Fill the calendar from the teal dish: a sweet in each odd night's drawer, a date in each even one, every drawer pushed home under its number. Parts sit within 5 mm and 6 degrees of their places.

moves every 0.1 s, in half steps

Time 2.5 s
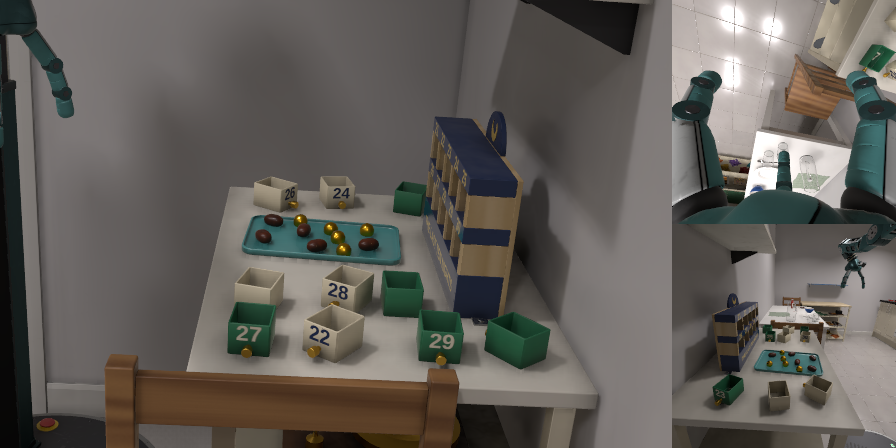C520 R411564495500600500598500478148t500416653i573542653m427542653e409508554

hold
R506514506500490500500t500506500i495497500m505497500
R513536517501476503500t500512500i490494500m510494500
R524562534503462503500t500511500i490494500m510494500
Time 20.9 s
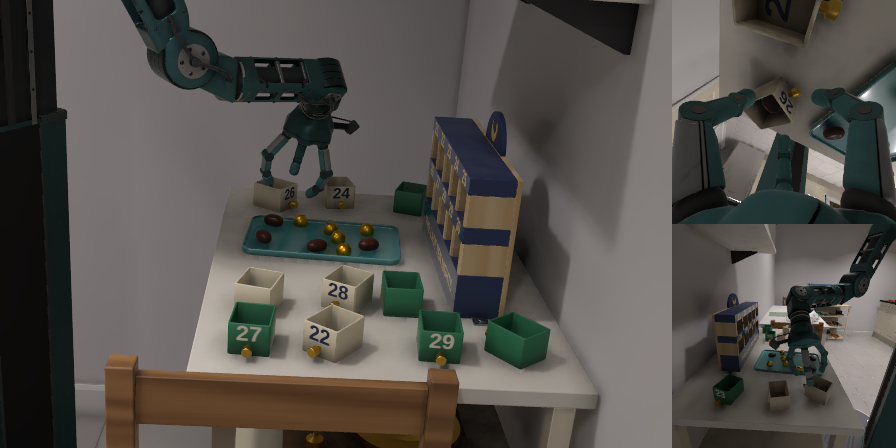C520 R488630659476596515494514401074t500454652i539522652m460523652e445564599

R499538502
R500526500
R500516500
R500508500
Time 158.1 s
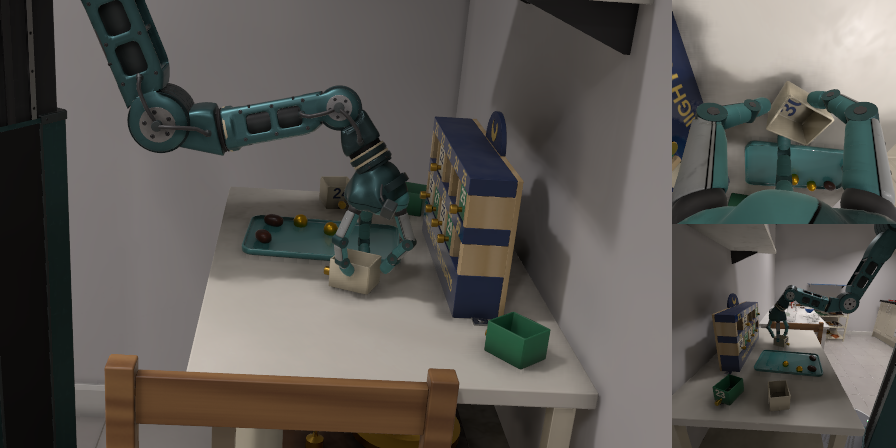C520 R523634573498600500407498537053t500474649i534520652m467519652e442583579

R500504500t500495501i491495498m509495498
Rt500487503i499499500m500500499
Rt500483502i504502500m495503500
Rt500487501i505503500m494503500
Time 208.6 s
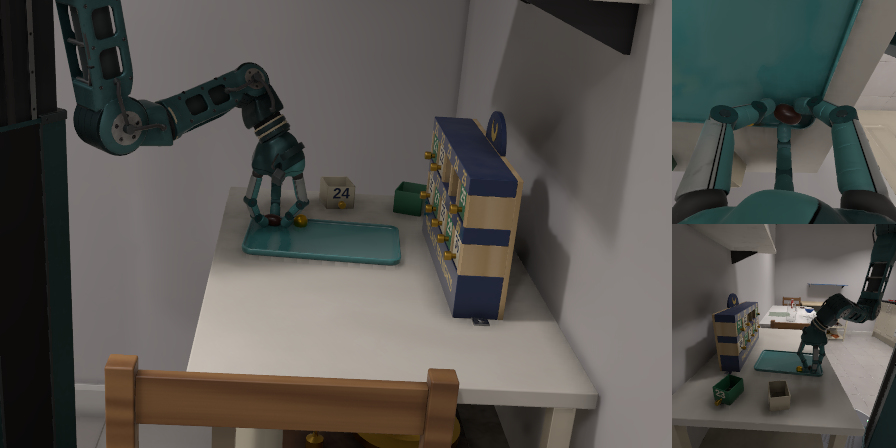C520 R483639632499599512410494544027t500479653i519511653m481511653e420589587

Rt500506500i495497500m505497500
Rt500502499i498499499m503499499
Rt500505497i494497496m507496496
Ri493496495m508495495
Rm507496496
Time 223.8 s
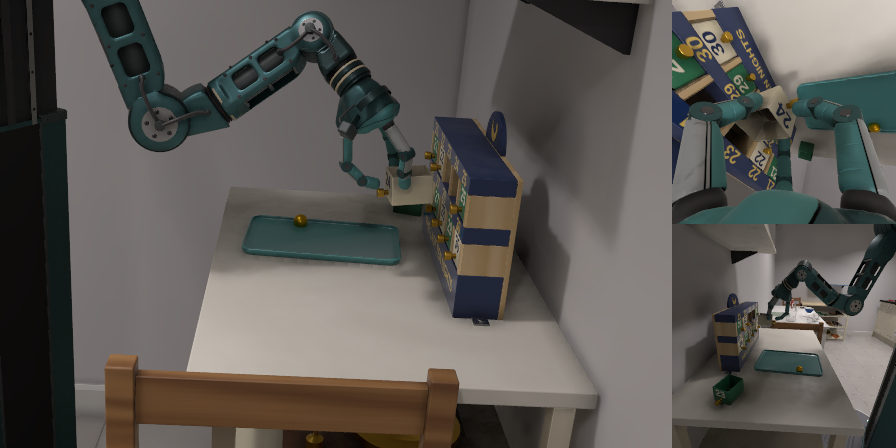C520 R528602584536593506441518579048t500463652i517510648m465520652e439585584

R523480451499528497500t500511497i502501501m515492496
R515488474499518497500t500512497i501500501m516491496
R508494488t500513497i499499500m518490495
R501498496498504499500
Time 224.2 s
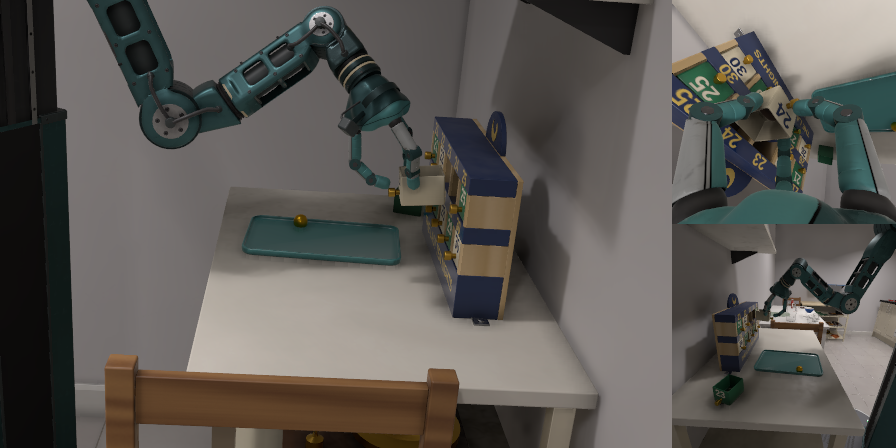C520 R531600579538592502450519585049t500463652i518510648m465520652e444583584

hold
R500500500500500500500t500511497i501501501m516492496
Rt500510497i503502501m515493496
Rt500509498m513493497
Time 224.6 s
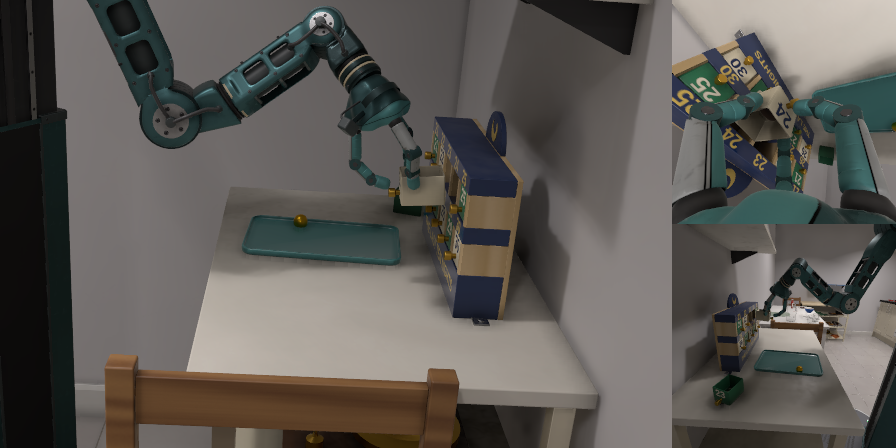C520 R531600579538592501451519585050t500463653i519511649m465520652e444583584

Ri503502501m513494497
Rt500510497i501501500m514493496
R503502499499498497500t500511497i499500500m515492496
R510504497499492491500m516492496
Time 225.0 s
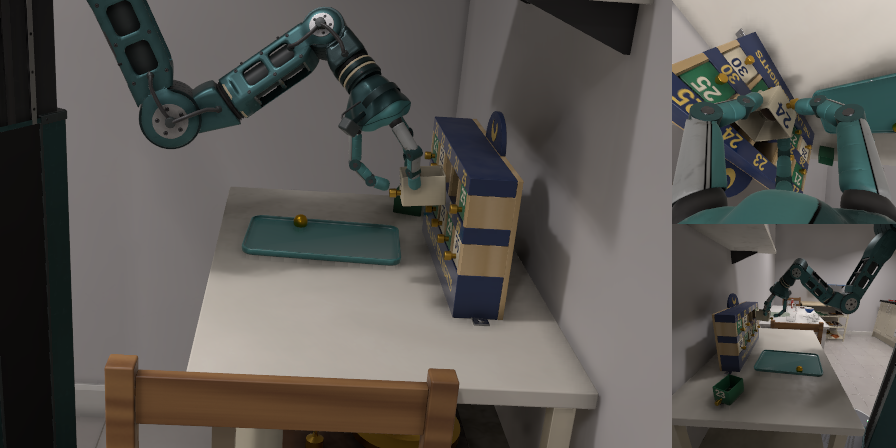C520 R532600579539592501450520584051t500463653i520512649m465520652e444583584

R516506497499490491500t500512496i497499499m517491495
R520504498500494494500m516492495
R516502501t500511497i499500500m516492496
R512506502t500512497m517492496
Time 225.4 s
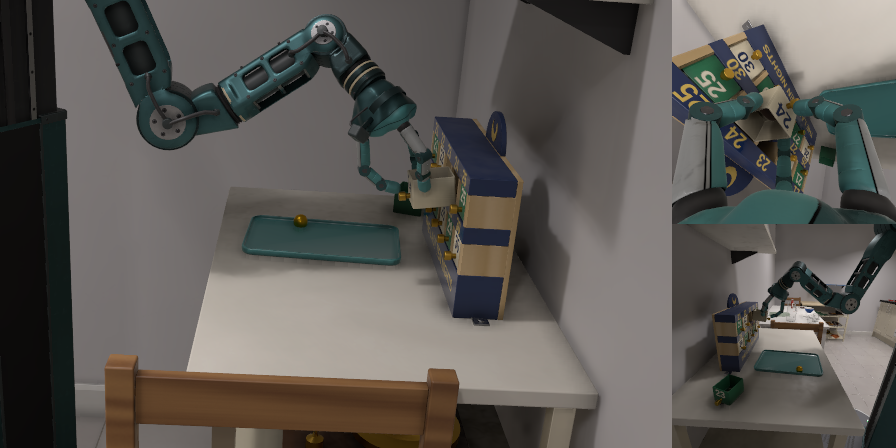C520 R535601578543590503448522582049t500463652i519511649m465520652e443583583

R510506501i499499499m517491495
R513502500499500502500i499499499m517492495
R519492500499500508500m517492496
R525488500499500516500m517492496
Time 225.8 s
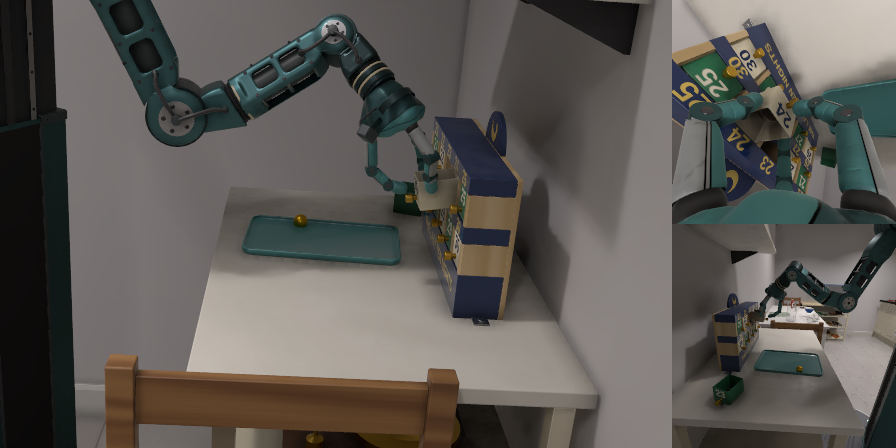C520 R538601579539592502447520582049t500463652i518510648m465520652e446582583

R532486500498500518500m517492495
R534490501499500516500m517492495
R525494502m517492495
R510496501501500504500m517492496
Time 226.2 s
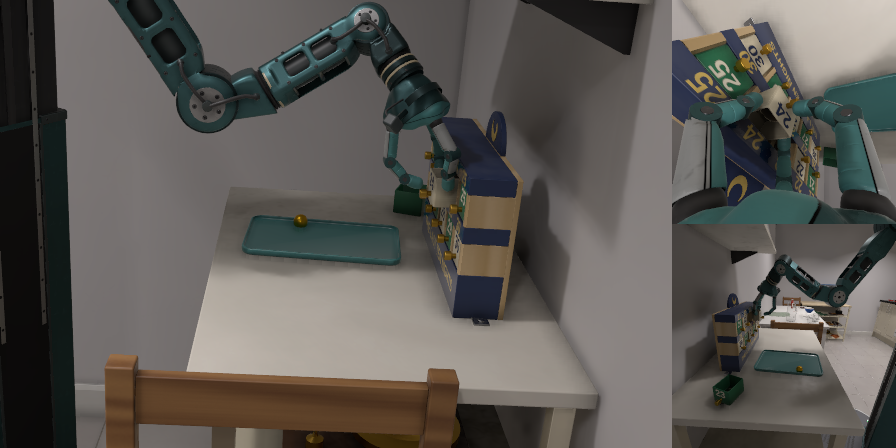C520 R544600579530595502445516582048t500463652i518510648m465520652e457576584

Rm517492496
Rm517492496
R500500500m517492496
Rt500506498m509496498
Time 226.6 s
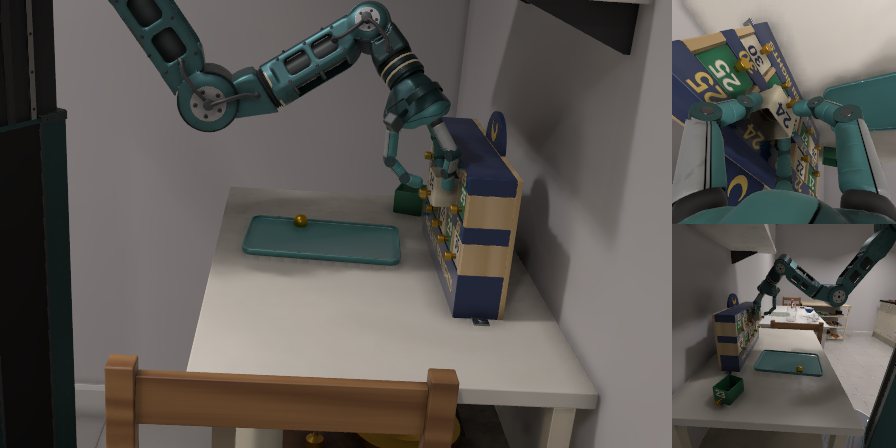C520 R543599579530596502445515582049t500463652i518510648m465520653e458576584

Rt500501500m501500500
Rt500499500i501501500m499500500
Rt500499500i502501500m499501500
Rt500498500i503502501m499501500
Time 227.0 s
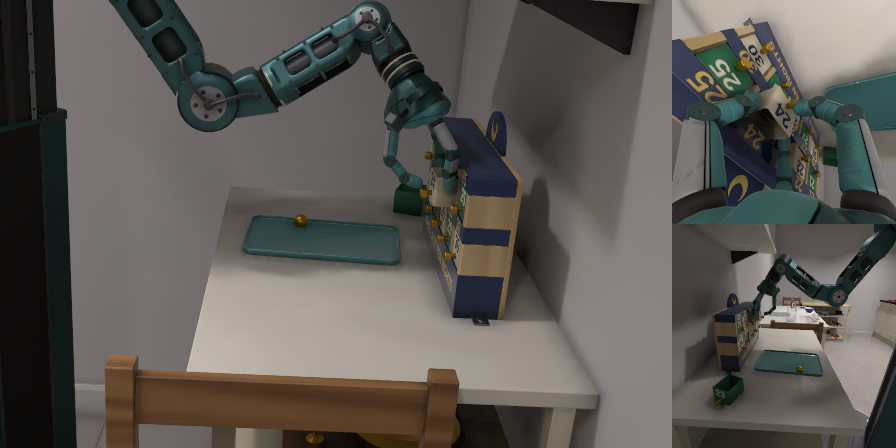C520 R543599579530595502445515582053t500461653i519511648m463521653e458576585

Rt500498500m498501500
Rt500492500i513508503m493504500
Rt500494500i516509503m495503500
Rt500497500i515508503m498501500
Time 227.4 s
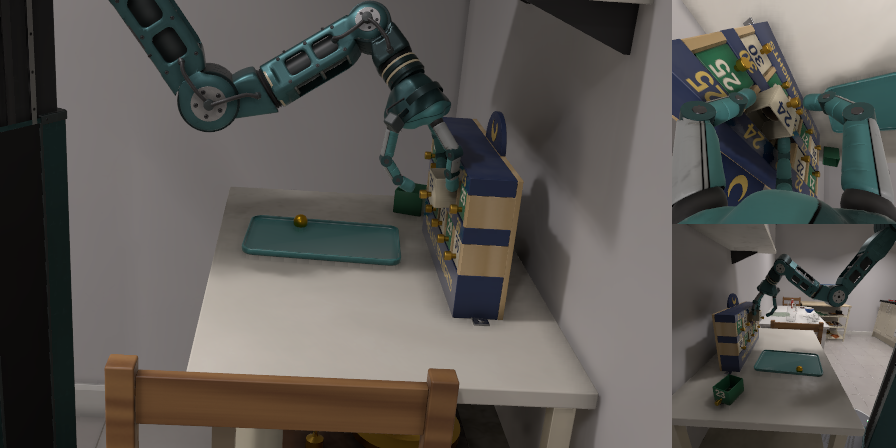C520 R543599579530595502445515582071t500454653i532519651m458524653e458576585

Rm502499500
R482500498i505503501m503498500
R450500498
R437506493500504500500
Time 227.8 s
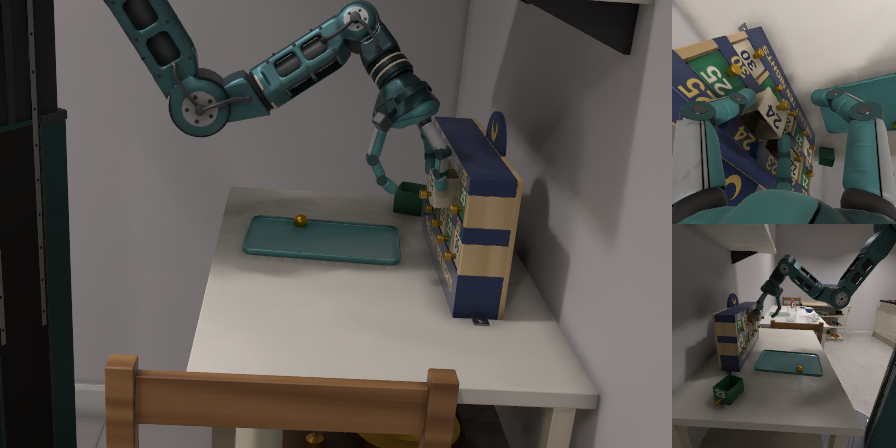C520 R537600578530595502445516582074t500455653i539522652m460523653e454578584

R450516485501514503500
R467524478501520504500
R475528475500522506500
R484526473500516506500
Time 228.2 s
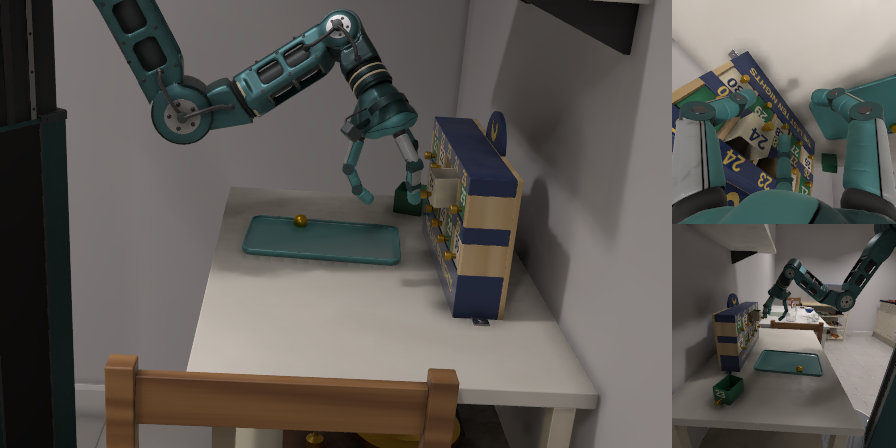C520 R530604574527596499456514589074t500455653i539522652m461523653e448581583

R496520467
R508510471500502500500
R516504484
R528500499500500500500
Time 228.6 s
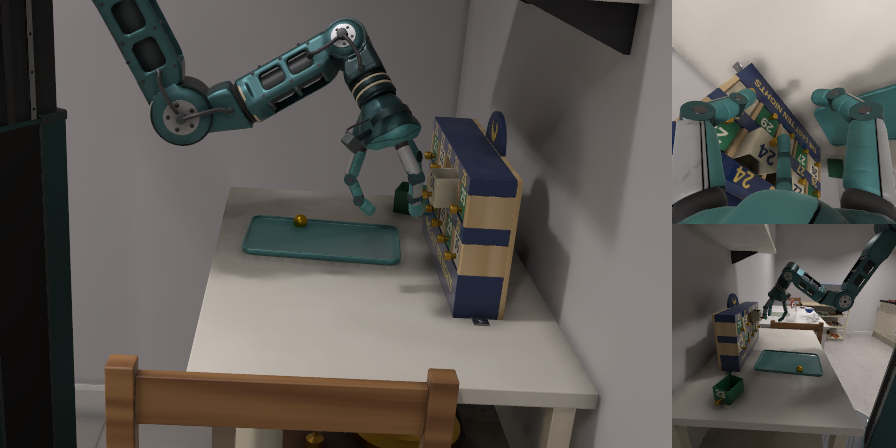C520 R532606569526596498458513590074t500455653i539522652m461523653e449581582

R541498503
R546496503
R534498501
R517500499
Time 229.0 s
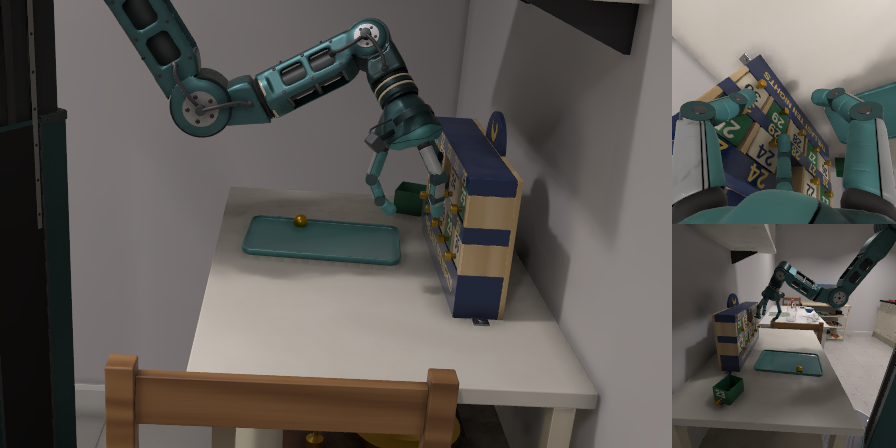C520 R540606570526597498458513590074t500455653i539522652m461523653e455577582

R504500499
R496498501
R485500499
R481500500
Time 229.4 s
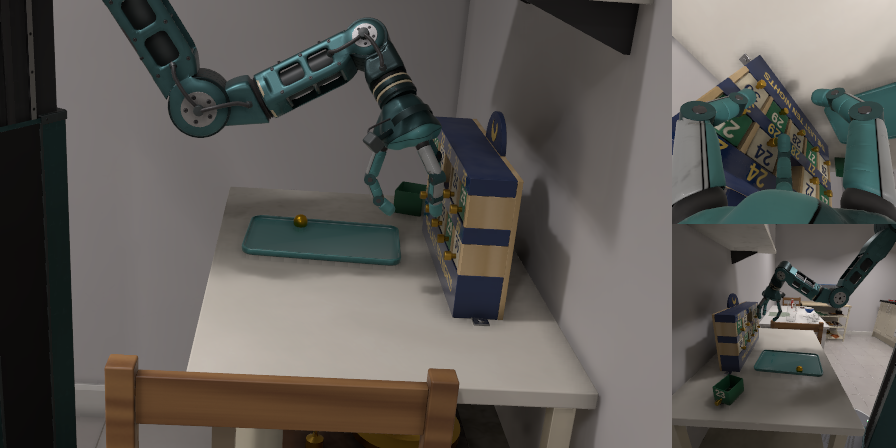C520 R538606570526596498458513590074t500455653i539522652m461523653e455578582

R484502499
R492500499
hold
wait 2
R500498500
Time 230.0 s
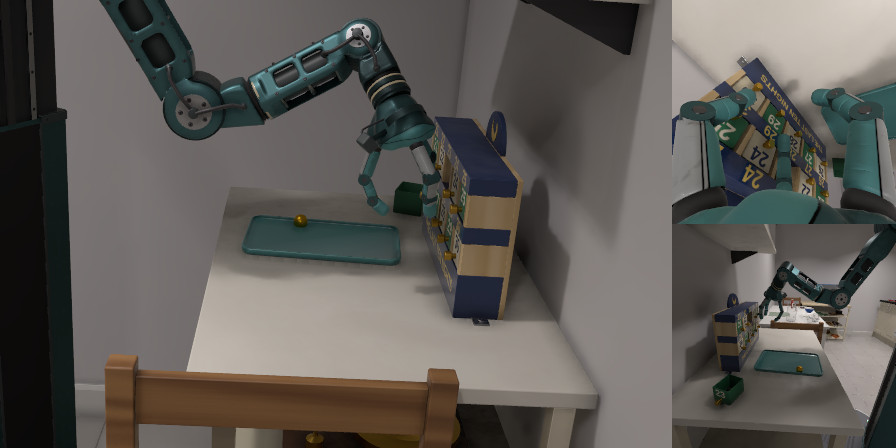C520 R537606570526597498458513590074t500455653i539522652m461523653e453579582

Re502504501
Re506512502
R500498500e508518501
Re512522502
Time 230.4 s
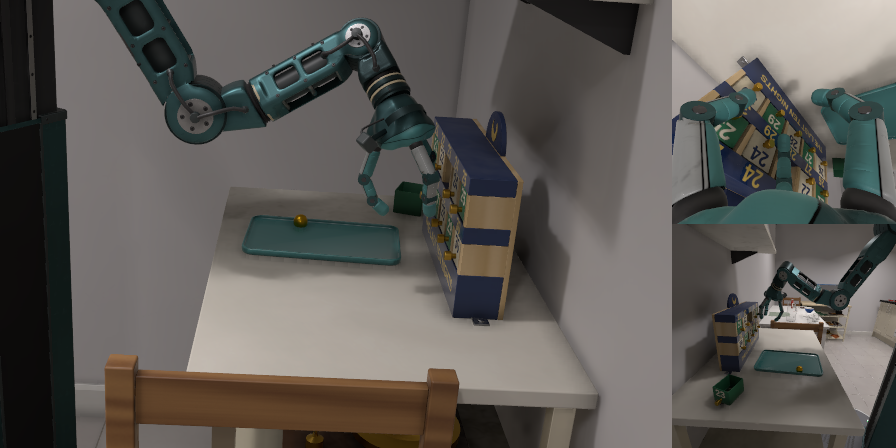C520 R536606570526596498458513590074t500455653i539522652m461523653e454581582

Re515526501
Re516530501
Re518530502
Re518530502
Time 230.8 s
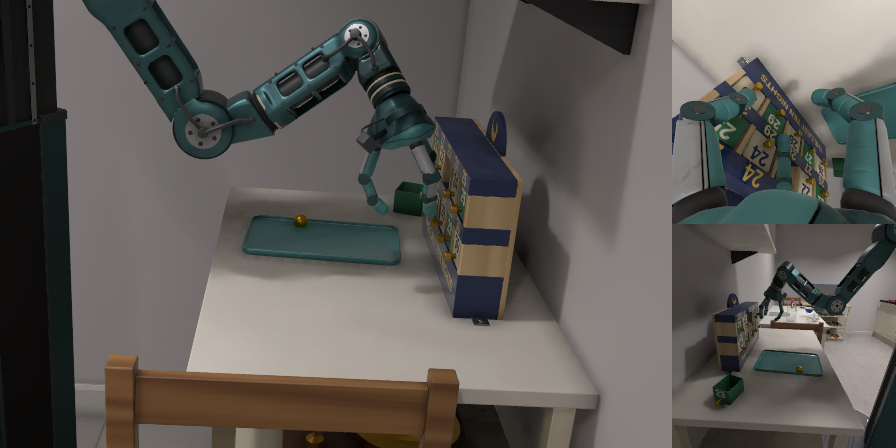C520 R536606570526596498458513590074t500455653i539522652m461523653e457586582

Re520530503
Re520528503
R500500500e518526502
Re516522501
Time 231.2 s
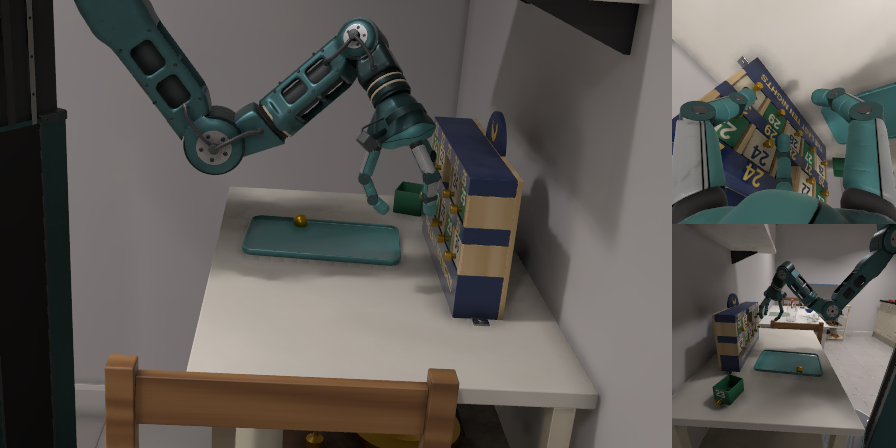C520 R536606570526596498458513590074t500455653i539522652m461523653e461592582

Re513518500
R500500500e510512501
R500502500e506508500
hold
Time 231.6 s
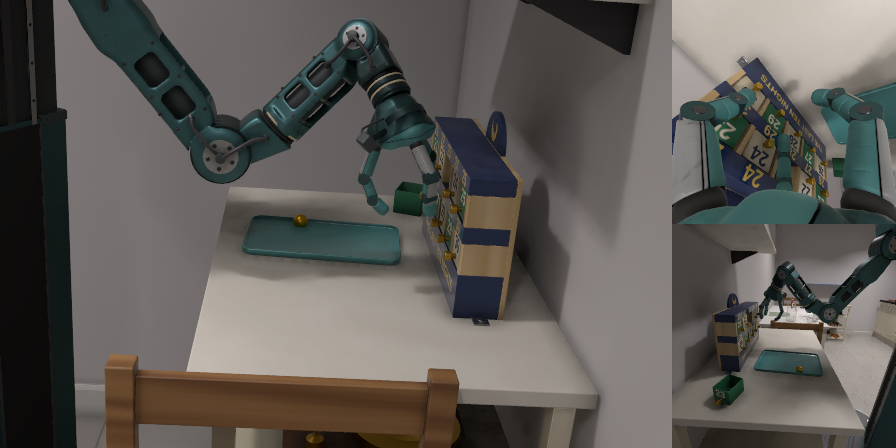C520 R536606570526597498458513590074t500455653i539522652m461523653e463595583

hold
hold
R499502504
R495504526498492499500
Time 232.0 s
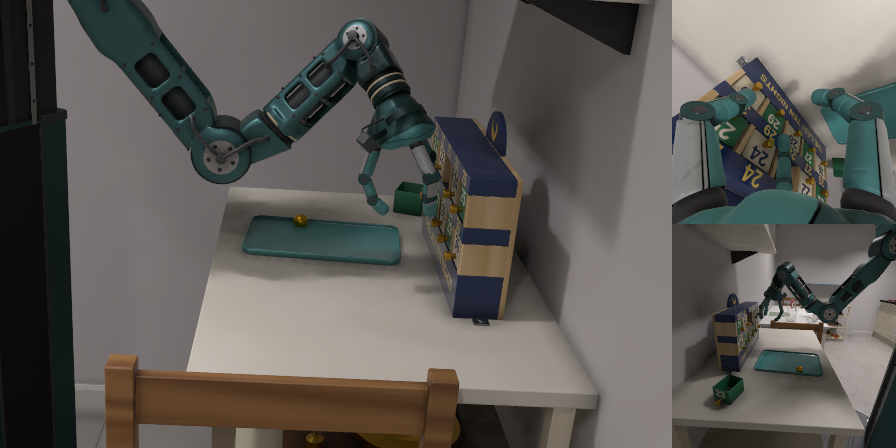C520 R536606570526596498457513589074t500455653i539522652m461523653e463595583

R492506554497482501500
R489508587495470503500
R487510607494464504500
R485514618492462504500
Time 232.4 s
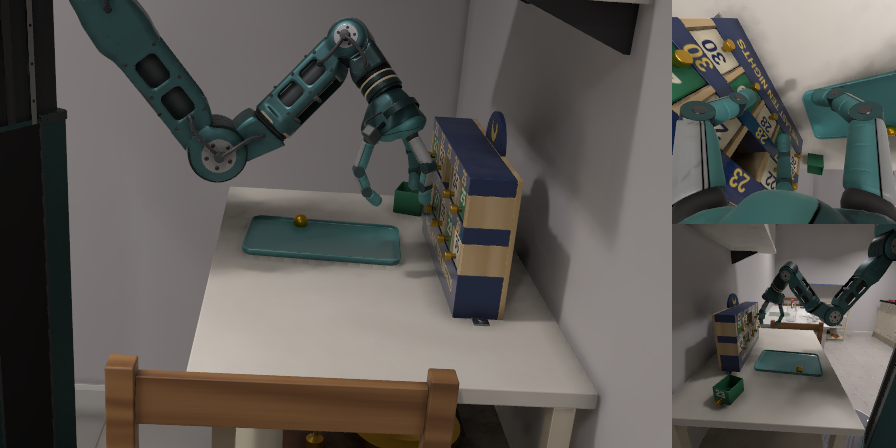C520 R534608589524597500439515578074t500455653i539522652m461523653e460597589

R485514619492460504500
R485514619492460504500
R486512622490460505500
R488512623490460505500
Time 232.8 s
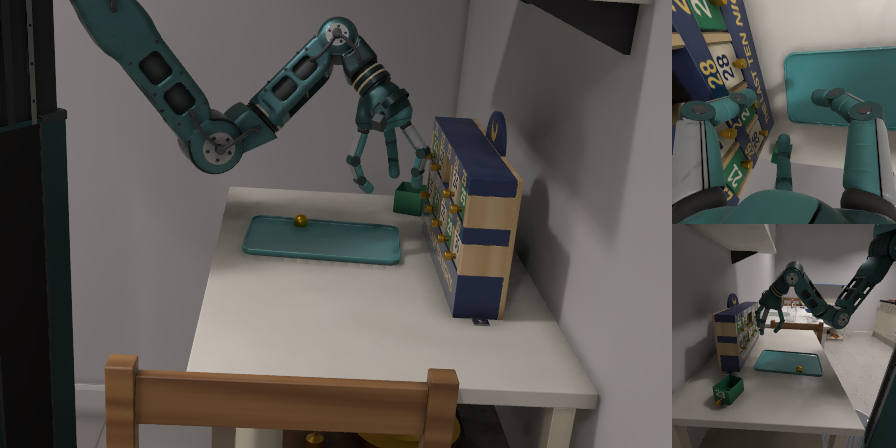C520 R531611614521598499419518556074t500455653i539522652m461523653e457597599

R488512623489458507500
R490514621489458507500
R495516621487458506500
R503520621487458508500
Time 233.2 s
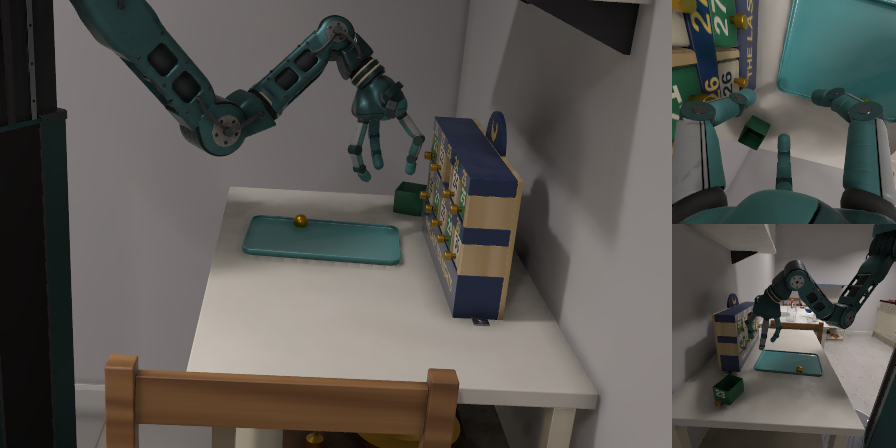C520 R530614639517598496406517528074t500455653i539522652m461523653e456593610

R512522620489456509500
R525526612490454511500
R538528600493454515500
R551528568501458517500
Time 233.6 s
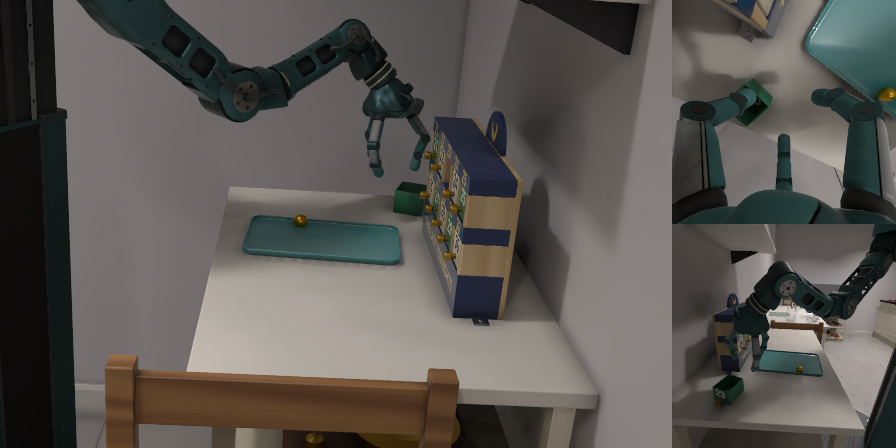C520 R535619661509599492400509496074t500455653i539522652m461523653e462581622

R555528536507462517500
R551524507510472514500
R538516494511482510500
R522510491509490505500
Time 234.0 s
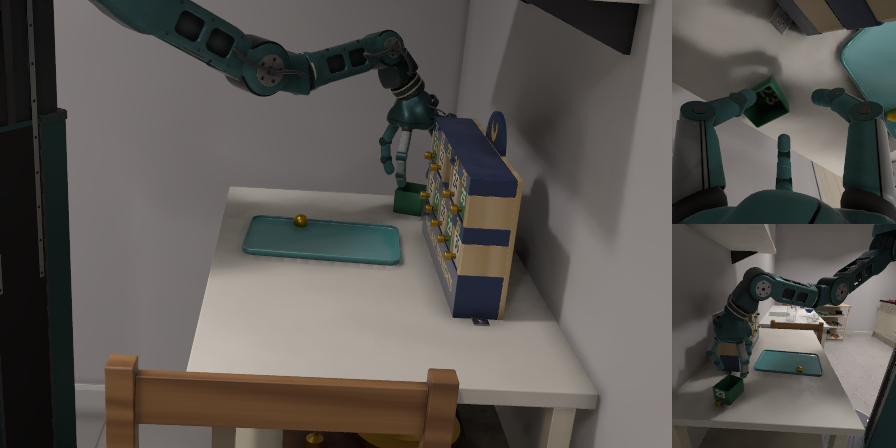C520 R544624663500600499402500478074t500455653i539522652m461523653e472570622

R510504495
hold
hold
hold
hold
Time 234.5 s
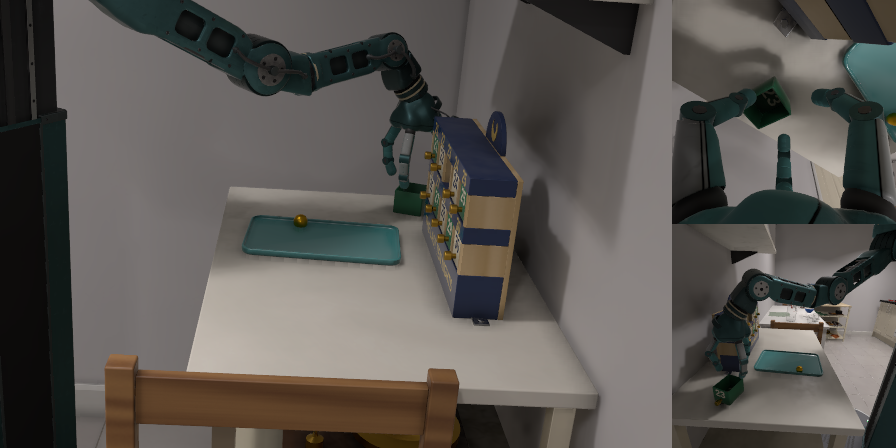C520 R544624663500600500403500477074t500455653i539522652m461523653e473569621

R501500498
R501504498
R501520498
R501536496500502500500
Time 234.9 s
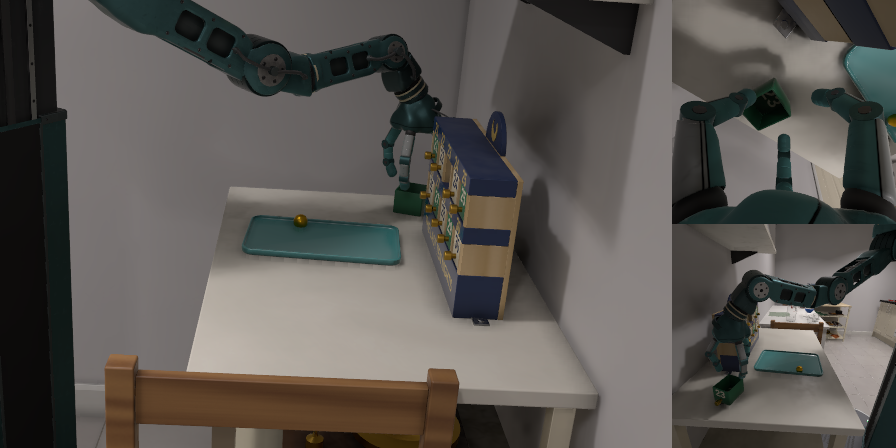C520 R544626663500600500403500477074t500455653i539522652m461523653e473569621

R501542498
R500536500
R500526500
R500516500
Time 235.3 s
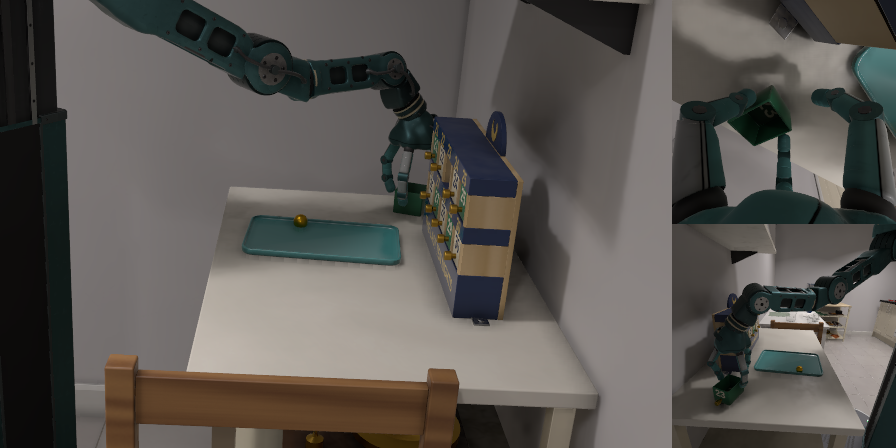C520 R545633662500600500403500478074t500455653i539522652m461523653e473569621

hold
R500502500
hold
hold
Rt500506500i495497500m505497500
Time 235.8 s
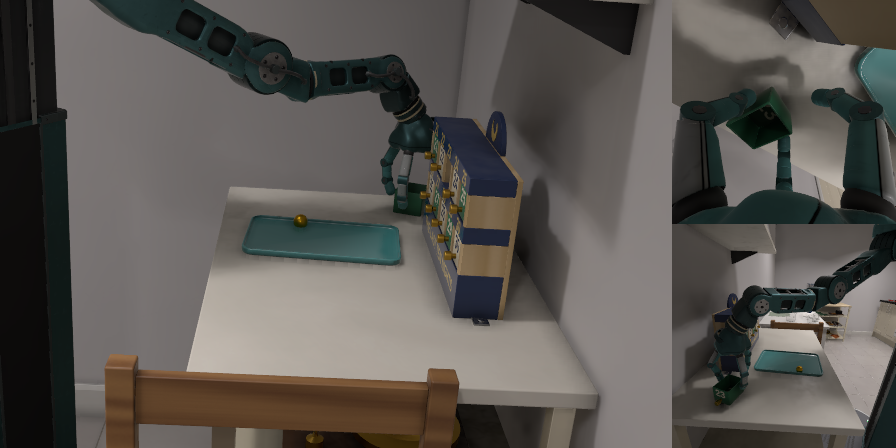C520 R545634662500600500403500478073t500455653i539522652m461522653e473569621

Rt500511500i491495500
Rt500505500i496497500m505497500
Ri496497500m501500500
Rt500504499i496498499m506497499
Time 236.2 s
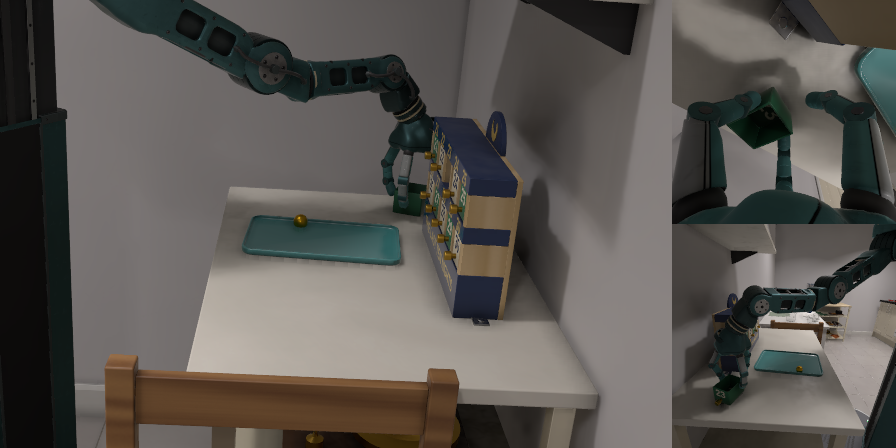C520 R545634662500600500403500478062t500460653i532518653m464521653e473569621

Rt500510498i490494497m512493497
Rt500515496i485491495m518490494
Rt500515496m518489494
R500492500t500516496i491495497m520489494
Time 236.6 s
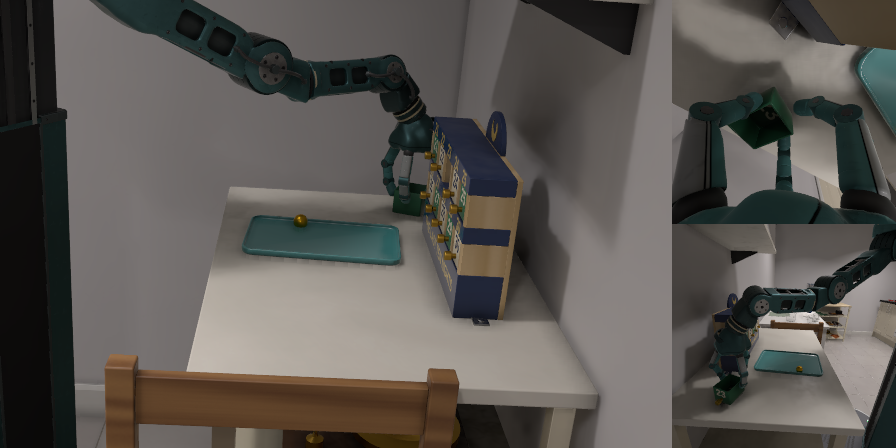C520 R545634662500600500403500478048t500463653i518510648m466520652e473569621

R500478500i497498499m519489494
R500474500t500514496i500500501m517490495
Rt500512497i504502502m515491496
Rt500510498i505503502m513493497
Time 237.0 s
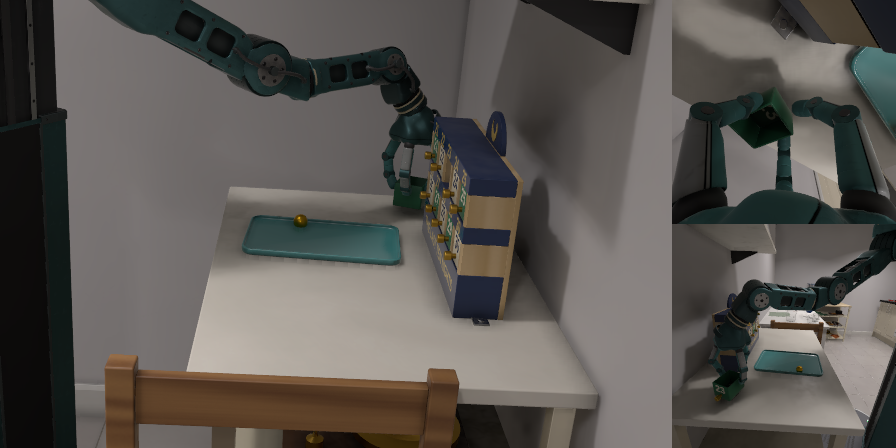C520 R545630662500600500403500478049t500463653i518510649m465520653e473569621

R500498500t500509498i506503502m511494498
Rt500508498i505503501
R500494500m510494498
R500484500t500509498i501500500m512493497e500484500
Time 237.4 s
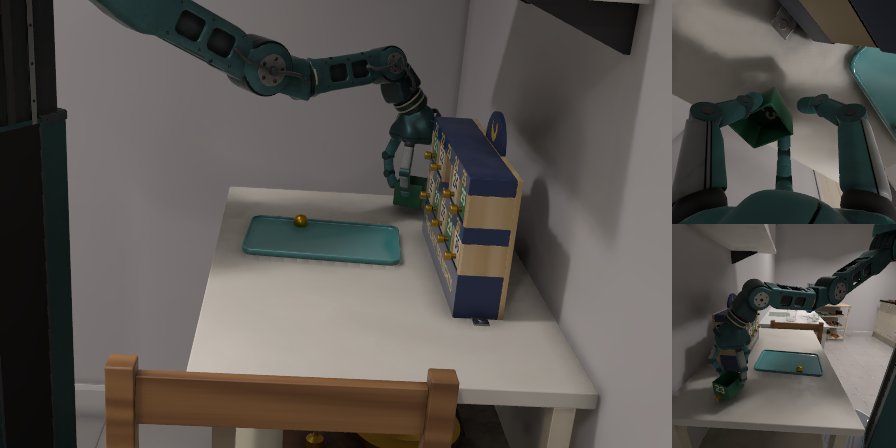C520 R545630662500600500403500478053t500463653i523513650m465520653e473569621

R500470500t500511497i497498499m515491496e500466500
R500454500t500513496i494497498m518490495e500454500
R499444497e500456500
R498444499i498499499m516491495e500456500
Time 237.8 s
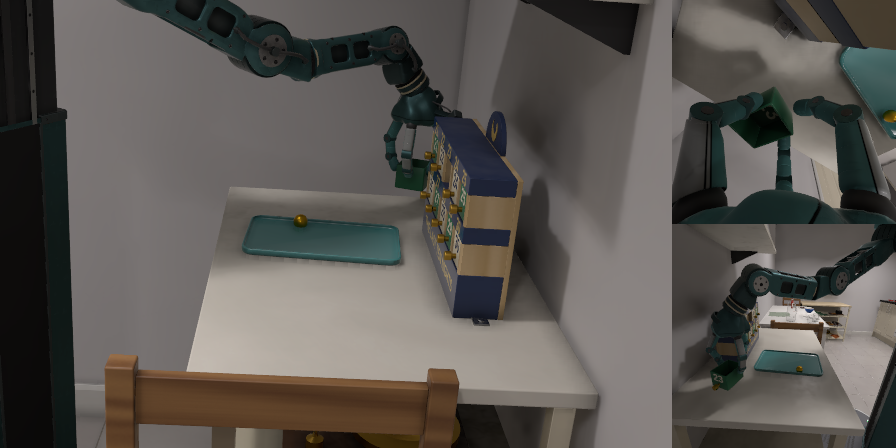C520 R545620662500600500403500478049t500463652i518511648m465520653e473562621

R498452499t500511497e500454500
R500454500t500510497i502501501m514492496e500452500
R500452500i503502501m514493496e502452501
R500454500m513493496e502452501
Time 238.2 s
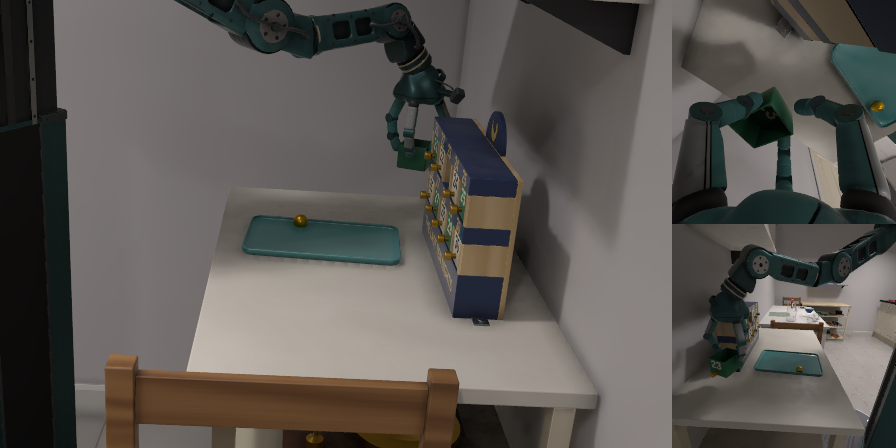C520 R545610662500600500403500478051t500463652i520512649m465520653e473552621

R500464500i501501500m514493496e502452501
R501480498t500512497i498499499m516492495e502466501
Rt500513497i496498499m518490495
Rt500514496i495497498m519490494
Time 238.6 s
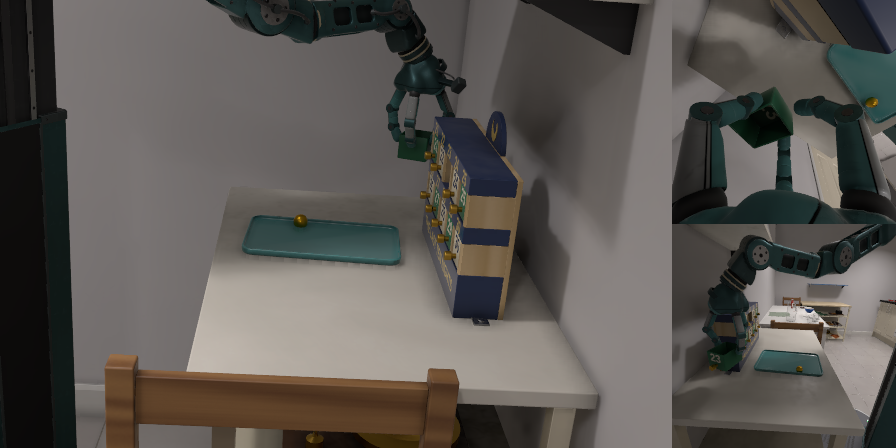C520 R545607662500600500403500478049t500463652i518511648m465520653e473545621

Ri497498499m519490494
Rt500513497i499500500m518491495
Rt500512497i502501501m516492496
R494500500501510498500t500511497i504502501m515493496
R485506499503526499500t500510498i505503502m513493497
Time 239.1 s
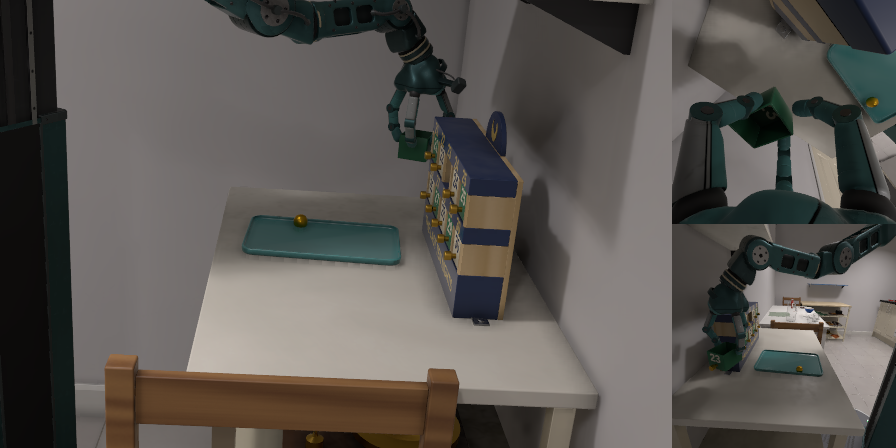C520 R544607662500600500402500480049t500463653i518510648m465520653e473546621

R476512496503544497500t500509498m513494497
R468516495505560497500t500511497i501500500m514493496
R463520496506568496500m515493496
R461522495506572496500i498499499m515492496
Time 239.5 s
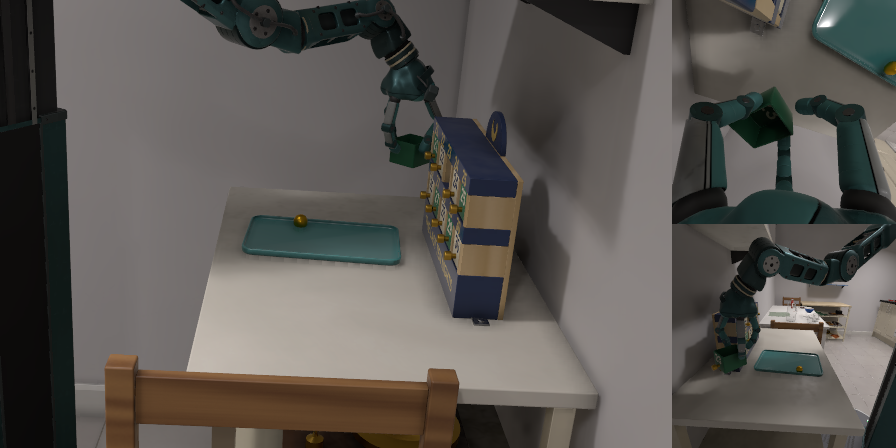C520 R539610662503600503402503518051t500463653i521512649m465520653e467551622

R461522495507574498500t500512497m516492496
R463522496509576499500i498499499m517492495
R462522493509574499500m517492496
R462522493509574499500i499500500m516492496
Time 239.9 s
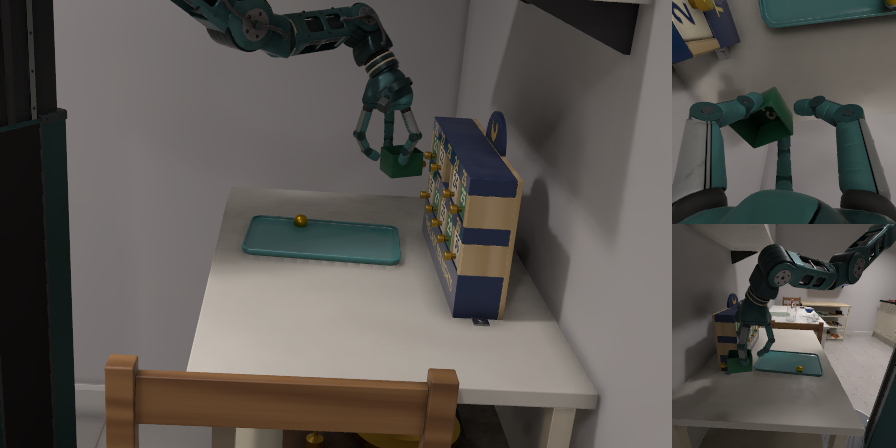C520 R531615661507600506424502565050t500463653i519511648m465520653e464553625

R461522495509574499500i500500501m516492496
R463522496511574499500m515493496
R463524496510574501500t500511497i501501500m515493496
R463524496512574502500i501501500m515493496
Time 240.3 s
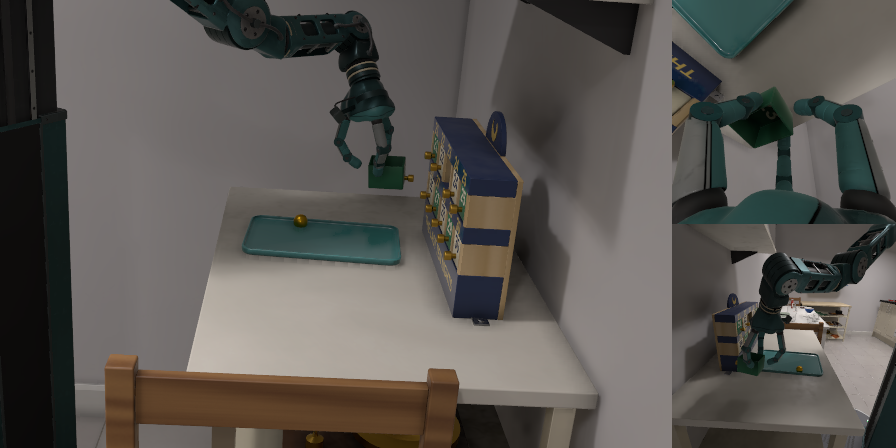C520 R523620660512599508468496595050t500463653i519511649m465520653e463552627

R465522497512574502500t500510498i502501501m514494497
R463522496514572503500m514493496
R467520497514572503500t500511497i499500500m515493496
R469522498513574505500i500500499m515493496
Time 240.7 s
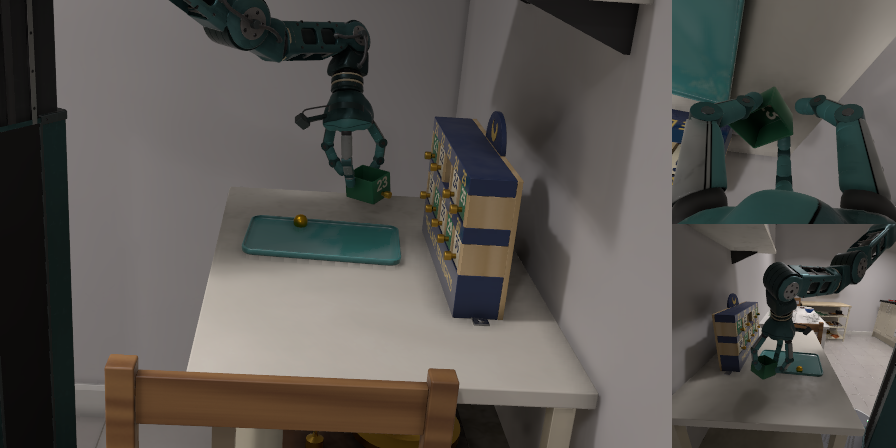C520 R516624659516598510519487597051t500463653i521512650m465520653e463553626

R473518504513574505500t500510497m514494496
R478516507513572506500i501501500m514494496
R482510511512572508500m514494496
R483504511512574508500t500513497i498499500m517492496
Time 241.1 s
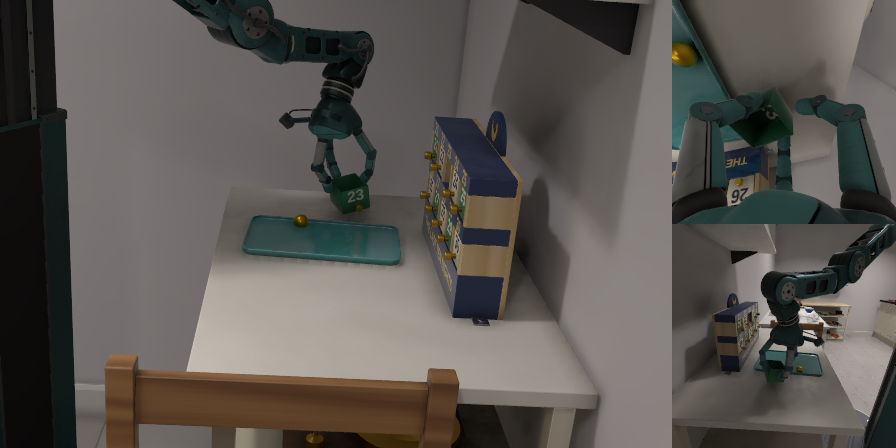C520 R511628661517598511565481574051t500463653i521512649m465520653e465551625

R483500511511574510500t500514496i495497498m519491494
R484498509509572511500t500515496m519491494
R485496506506572513500t500514496i498499499m518491495
R485498501506574515500t500513497i501501501m517492496
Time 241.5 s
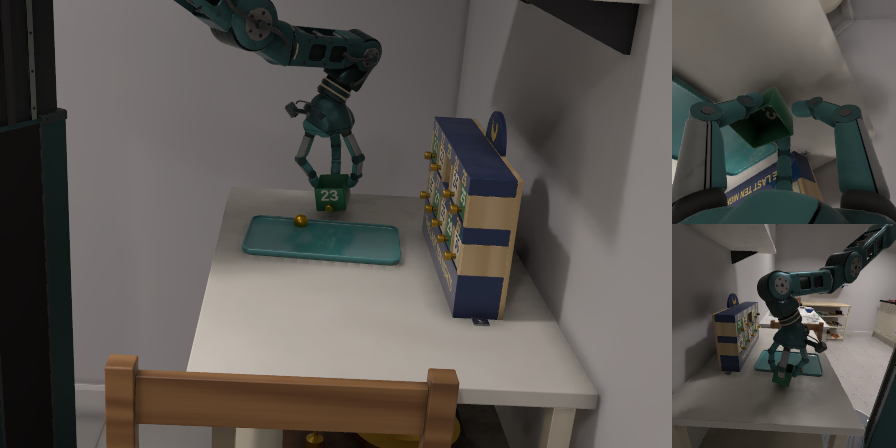C520 R508627663515599508594483530048t500463653i517510647m465520653e466552623

R484502497503574516500t500511497i503502502m516493496
R485504495501572517500m515494496
R485506493499572516500t500509498i504502502m514494497
R484508492499572515500i503502501m513495497
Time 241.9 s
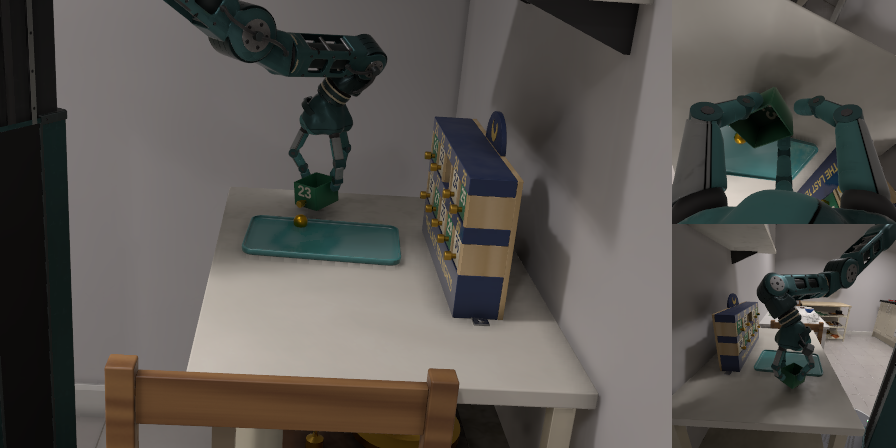C520 R504628662506600503598494479050t500463653i520512649m465520653e466556618

R486508491497568514500m513495497
R485508493496562511500t500509498m513495497
R491506495495550509500m514495497
R493506496496534505500t500510497i499499499m514494496
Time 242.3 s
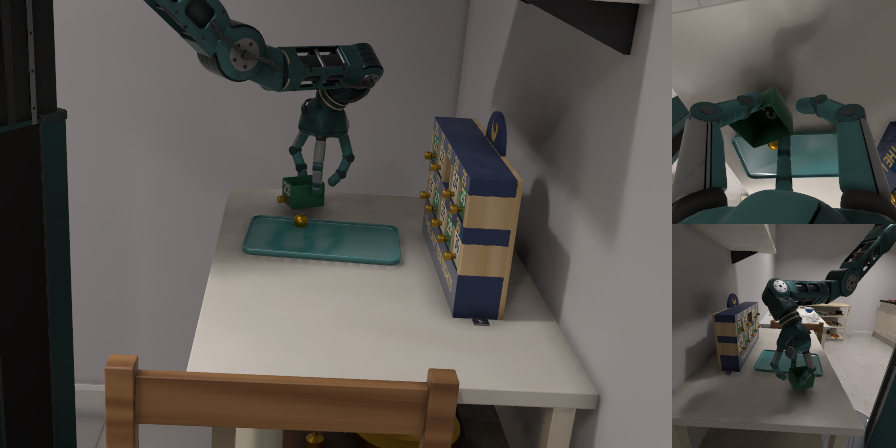C520 R501630661499600500579501439052t500463653i522513650m465520653e462563613

R499504497499520504500m514494496
Rm515494496
R500500500500502500500t500512497i498499499m516493496
Rt500513497i496498499m518492495
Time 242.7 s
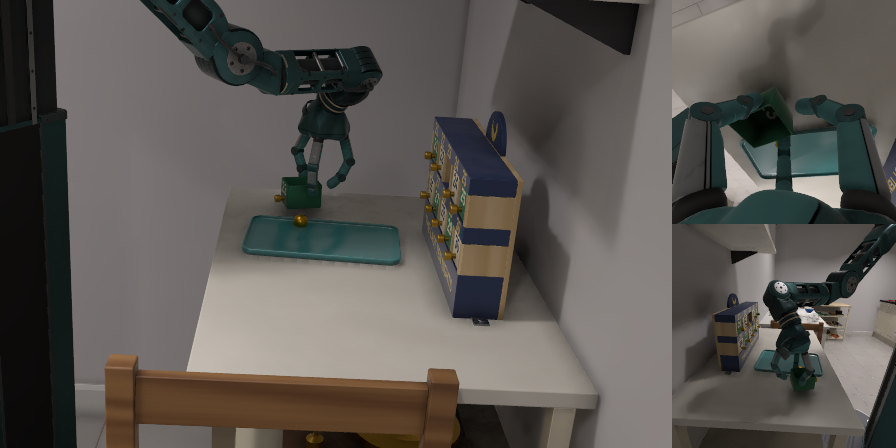C520 R501630660497600499574502432051t500463653i521512649m465520653e462564612

Rt500514496m519492494
R498500499500500500500m518492495
Rt500512497i501500500m517493496
Rt500511497i502501501m516494496
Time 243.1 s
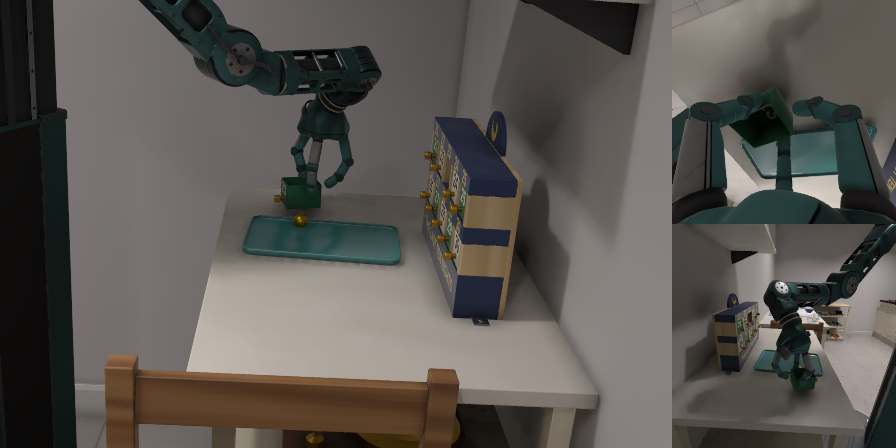C520 R501631660497600499573501432049t500463653i518510648m465520653e461564612

Rt500510498i504502502m514495497
R502506501499498502500t500509498m514495497
R505518504499496504500m513495497
R505520504499496504500m513495497
